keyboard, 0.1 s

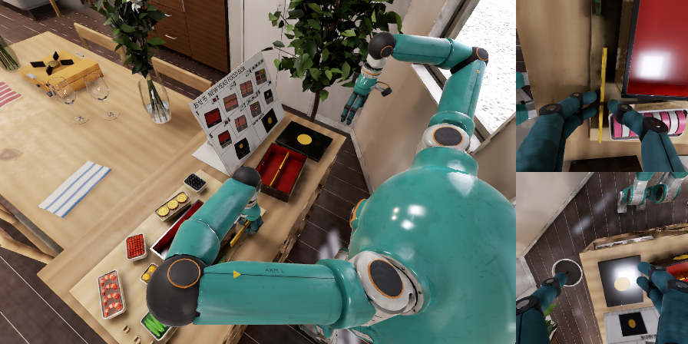R 372 584 735, 0 100 -1, -64 0 -77, 100, tips 0 -59 145, 12 58 147, -12 58 147. L -7 739 361, 0 100 1, -83 -1 56, 15, tips 0 16 145, 12 -15 147, -12 -15 147. Base. Camera 777, 4 79 61, 100 -4 0

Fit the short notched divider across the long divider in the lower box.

L> x5 thumb 0 -2 0 index 0 3 0 middle 0 3 0
